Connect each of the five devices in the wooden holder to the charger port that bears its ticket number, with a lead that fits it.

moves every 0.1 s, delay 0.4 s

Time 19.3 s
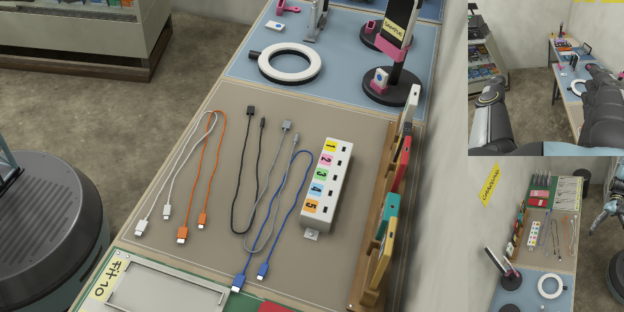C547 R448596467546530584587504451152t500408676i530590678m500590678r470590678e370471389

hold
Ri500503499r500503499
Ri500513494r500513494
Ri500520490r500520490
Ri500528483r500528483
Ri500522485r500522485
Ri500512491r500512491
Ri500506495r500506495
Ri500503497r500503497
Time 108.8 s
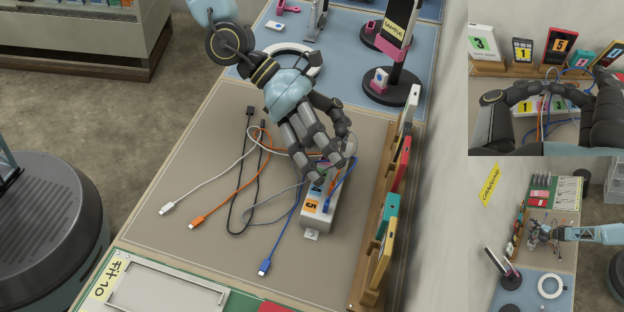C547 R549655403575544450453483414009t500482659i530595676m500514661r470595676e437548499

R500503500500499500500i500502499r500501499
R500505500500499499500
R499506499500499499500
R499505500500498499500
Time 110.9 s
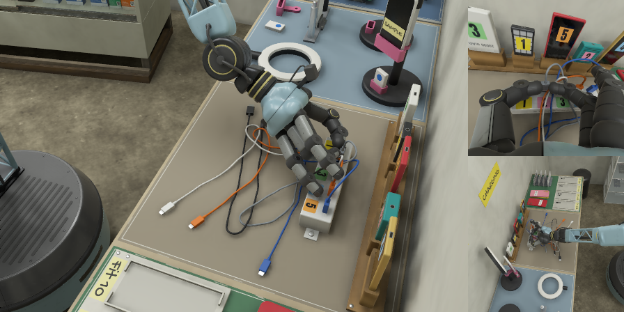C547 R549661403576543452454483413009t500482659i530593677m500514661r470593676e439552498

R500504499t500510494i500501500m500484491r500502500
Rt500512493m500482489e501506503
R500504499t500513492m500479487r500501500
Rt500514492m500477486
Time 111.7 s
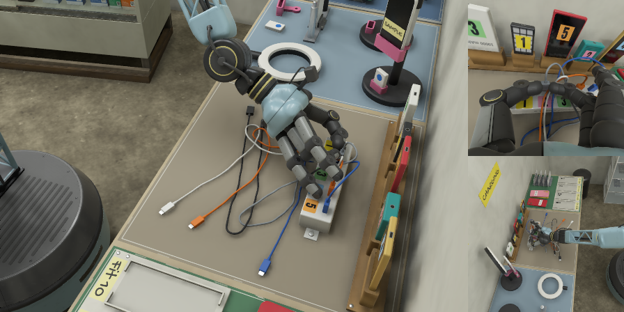C547 R549662404576542451454483413009t500482659i530595676m500515661r470595676e439554499

Rt500518488m500471480
R500504499t500522485m500466475
R500505499m500466474
hold
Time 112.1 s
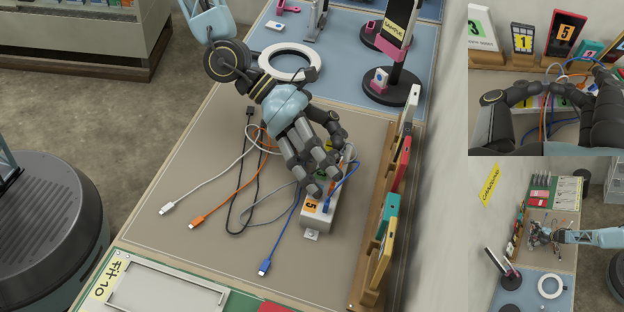C547 R549662404577542452454483413009t500482659i530595676m500515661r470595676e439554499

R499506498t500523484
hold
hold
hold
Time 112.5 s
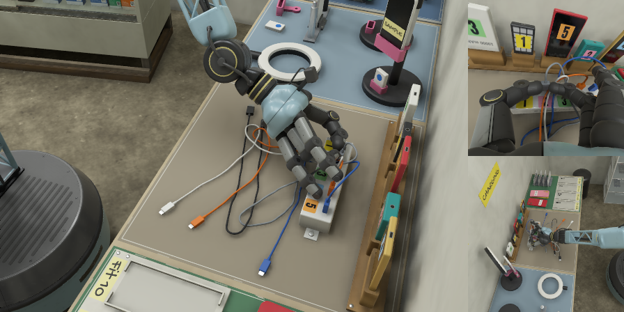C547 R549662404577542451454483413009t500482659i530595676m500515661r470595676e439554499

R500502499
R500501500t500518488i500506497m500472480r500505498
R500500500t500506494i500517491m500488491r500514493
Rt500495498i500521488m500504498r500519489
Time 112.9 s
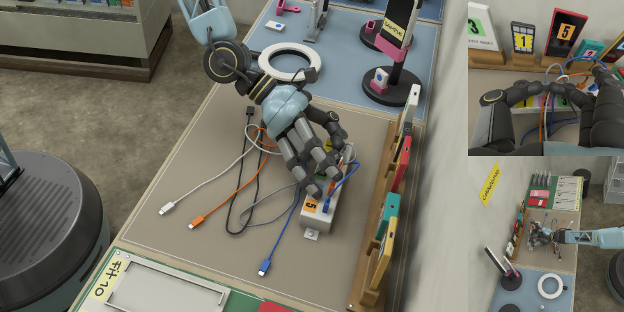C547 R549662404577542451454483413009t500482659i530595676m500515661r470595676e439554499

Rt500493499i500519488m500508499r500523484
Rt500492500i500513490m500510500r500515489
R500498500t500495501i500508493m500509501r500511491
R502496499501499500500m500506501
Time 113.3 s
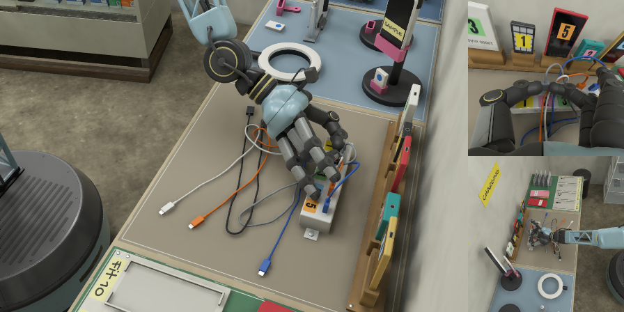C547 R549663404576543451454483413010t500481658i530609669m500514660r470607670e439554499

R503493499502499501500i500505496
R504492498502499502500t500501500
R504493499t500501500i500505496
R503495499m500499500
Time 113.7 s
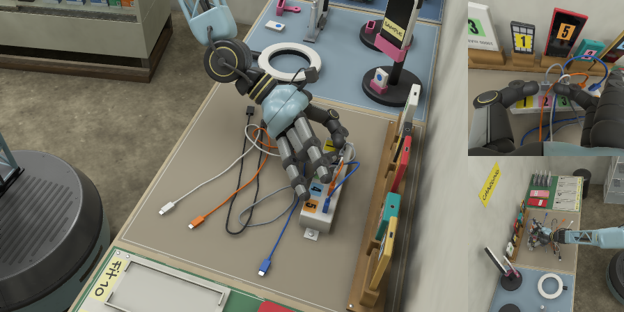C547 R549662404577543452454484413026t500475658i530619662m500524660r470623658e439553498

hold
Ri500501499m500498500
Ri500502498m500498500
Rm500498500
